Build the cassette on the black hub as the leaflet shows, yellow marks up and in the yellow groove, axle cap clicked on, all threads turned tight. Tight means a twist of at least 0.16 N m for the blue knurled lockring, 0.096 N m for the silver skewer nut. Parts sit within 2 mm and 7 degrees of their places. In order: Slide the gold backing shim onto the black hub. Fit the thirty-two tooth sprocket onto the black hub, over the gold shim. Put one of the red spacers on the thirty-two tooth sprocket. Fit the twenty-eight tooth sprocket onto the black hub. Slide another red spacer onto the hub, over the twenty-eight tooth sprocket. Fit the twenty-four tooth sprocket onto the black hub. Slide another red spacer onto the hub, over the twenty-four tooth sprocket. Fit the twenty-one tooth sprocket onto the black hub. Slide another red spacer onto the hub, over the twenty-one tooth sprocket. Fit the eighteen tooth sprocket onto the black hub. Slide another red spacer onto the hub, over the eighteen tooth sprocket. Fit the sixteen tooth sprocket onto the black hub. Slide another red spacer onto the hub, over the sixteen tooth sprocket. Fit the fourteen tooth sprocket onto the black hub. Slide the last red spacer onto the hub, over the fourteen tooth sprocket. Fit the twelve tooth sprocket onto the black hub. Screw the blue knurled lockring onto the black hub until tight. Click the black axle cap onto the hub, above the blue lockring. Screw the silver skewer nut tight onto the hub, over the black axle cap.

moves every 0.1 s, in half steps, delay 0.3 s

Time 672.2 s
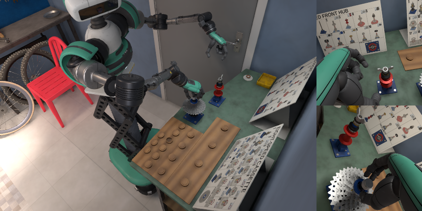C548 R527708447502600499599498513031t515524624i524570625m506569626r490540565l478540558e463622379 L562683494480591462412500547040t515491617i515415618m506457575r491460566l479461560e488665576

R505494497502462500500e506476515
R504498499500466498500
R502500498500466498500e488560465
R502500498500464500500
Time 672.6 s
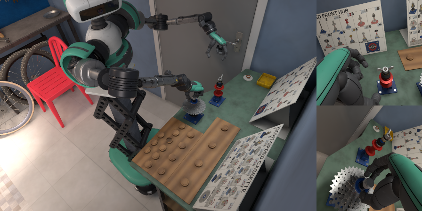C548 R526708447502600501578498562031t515524624i524570625m506569626r490540566l479540559e461612380 L562683494480591462412500547040t515491617i515415618m506457575r491460566l479461560e488665576

R500500498500452502500e485606467
R500500500500434500500e491618482
R498502498500422500500
R503498496500410500500
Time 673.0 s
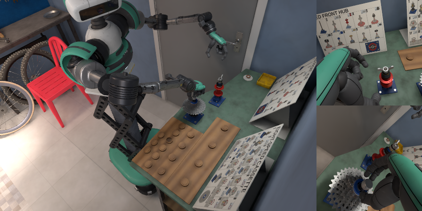C548 R527708447502600502560498580031t515524624i524570625m506569626r490540566l478539560e459620376 L562683494480591462412500547040t515491617i515415618m506457575r491460566l479461560e488665576

R500502500500398500500
R502500500500392500500
R502500500500392500500
R504500501498392502500e563502610
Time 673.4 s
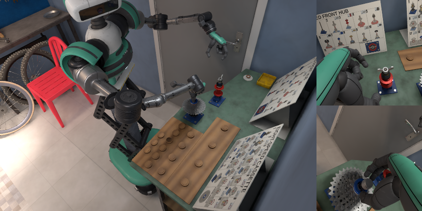C548 R527707446501600502520498598031t515524624i524570625m506569626r490540566l478539560e461639376 L562683494481591462412501547040t515491617i515415618m506457575r491460566l479461560e488665576

R502500500498394502500
R502498500496404499500e545486607
R502498500496420499500
R502496498496452497500
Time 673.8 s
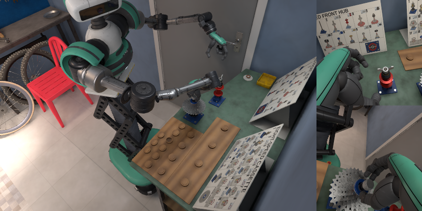C548 R527708446499600504448496585031t515524624i524570625m506569626r490540566l478539560e472644394 L562683494480591462412500547040t515491617i515415618m506457575r491460566l479461560e488665576

hold
R503500496496496499500
R502500498
hold
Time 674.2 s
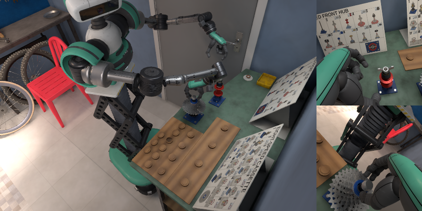C548 R527708447497600503407496537031t515524624i524570625m506569626r490540566l478539560e479643411 L562683495480591462412500547040t515491617i515415618m506457575r491460566l479461560e488665576

Rt500502500i500498500m500497499
R500500500498502498500t500507500i500492500m500494499
R500500500500506498500t500509500i500496500m500495500
R498498498500512500500t500503500i500495500m500496500
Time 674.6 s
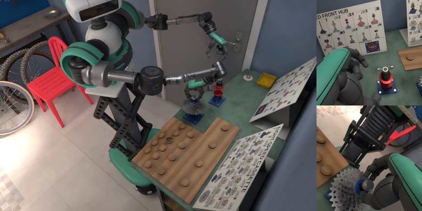C548 R527708446497600502406497535031t515524624i524570625m506569626r490540566l478539560e479642412 L562683494480591462412500547040t515491617i515415618m506457575r491460566l479461560e488665576

R498498498500522500500t500503500i500496500m500501500
R498500500500542500500i500498499m500498499
R498500500500562500500t501507498i500497499m500496498r500500498l500501498e482498436
R498500500500584500500t501508497i499498499m500494498r500500497l501500497
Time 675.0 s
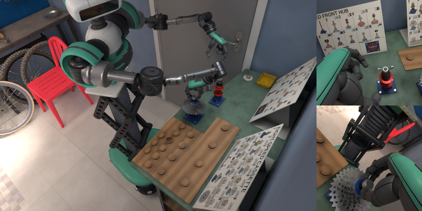C548 R527708446498600501408497539019t515530624i524564625m506565626r490540566l478539560e479642410 L562683494480591462412500547040t515491617i515415618m506457575r491460566l479461560e488665576

R498498500502602498500t501510497i499497499l501501497e453494393
R498498500502612498500t501510497i499496499m500493498r500500497l501501497
R498498500502614498500t501511497i499495499r500500497
R500498502502614498500t501512496i499494498m500492497l500500498e435472414
